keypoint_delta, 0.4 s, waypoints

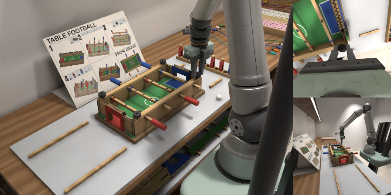R 176 596 1027, 0 100 0, 83 0 55, 26. Base. Camera 715, -2 57 82, 100 4 0

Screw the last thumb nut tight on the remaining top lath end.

R500500500489500492513500509 B500500500
